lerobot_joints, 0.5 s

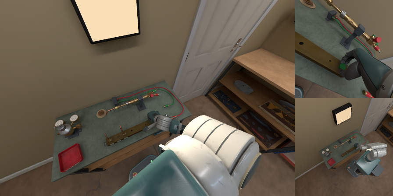R joints -31 40 -13 125 -3 -56 51, 320 -231 49, 0 1 -100, 98 -18 0, 17, tips 15 32 124, 24 63 125, 6 63 125, -9 41 58, -21 40 53. Torso joints 881. Base. Head -35 55. Camera 110 -46 751, 47 -33 -82, -57 -82 0
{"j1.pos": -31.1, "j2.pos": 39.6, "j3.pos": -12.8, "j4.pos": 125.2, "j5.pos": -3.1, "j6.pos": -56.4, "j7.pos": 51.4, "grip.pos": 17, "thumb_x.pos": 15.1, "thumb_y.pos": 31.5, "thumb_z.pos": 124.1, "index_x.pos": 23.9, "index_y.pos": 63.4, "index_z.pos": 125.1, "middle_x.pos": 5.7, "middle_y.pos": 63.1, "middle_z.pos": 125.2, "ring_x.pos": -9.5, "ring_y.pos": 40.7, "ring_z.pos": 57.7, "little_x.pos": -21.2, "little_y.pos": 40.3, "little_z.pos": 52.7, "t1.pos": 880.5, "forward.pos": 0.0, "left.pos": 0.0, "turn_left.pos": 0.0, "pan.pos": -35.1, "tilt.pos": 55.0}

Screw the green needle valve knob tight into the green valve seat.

{"j1.pos": -24.0, "j2.pos": 52.0, "j3.pos": -7.4, "j4.pos": 130.8, "j5.pos": 21.3, "j6.pos": -65.4, "j7.pos": 46.2, "grip.pos": 2, "thumb_x.pos": 16.8, "thumb_y.pos": 44.6, "thumb_z.pos": 120.2, "index_x.pos": 22.9, "index_y.pos": 56.4, "index_z.pos": 123.1, "middle_x.pos": 5.5, "middle_y.pos": 56.4, "middle_z.pos": 122.8, "ring_x.pos": -10.4, "ring_y.pos": 41.7, "ring_z.pos": 56.7, "little_x.pos": -21.3, "little_y.pos": 41.3, "little_z.pos": 50.7, "t1.pos": 880.6, "forward.pos": 0.0, "left.pos": 0.0, "turn_left.pos": 0.0, "pan.pos": -35.0, "tilt.pos": 55.0}
